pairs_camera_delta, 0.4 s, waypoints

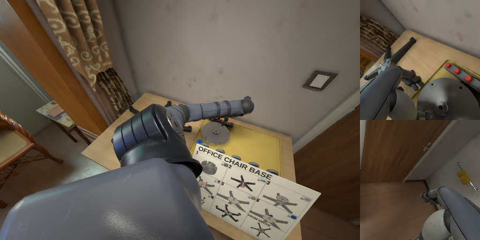R 490 340 12, 0 67 74, 95 -24 21, 96, tips 15 -12 123, 21 106 124, 4 106 125, -13 107 122, -28 104 102. L 229 10 812, 0 67 75, 77 48 -43, 50, tips 15 -14 124, 24 -79 126, 6 -79 125, -10 -40 66, -21 -39 60. Base. Head 72 48. Camera 735, 0 -67 -74

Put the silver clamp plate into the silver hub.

R: position x=+0 y=+1 z=+1 rotation rx=+0.0 ry=-0.1 rz=+0.0 | L: position x=+6 y=+63 z=+64 rotation rx=-0.5 ry=+0.3 rz=+0.3 grip=-1 thumb thumb_x=+0 thumb_y=+0 thumb_z=-1 middle middle_x=+0 middle_y=+1 middle_z=+0 ring ring_x=+0 ring_y=-1 ring_z=+0 little little_x=+0 little_y=+0 little_z=+0 | base forward=+0 left=+0 turn_left=+0.0
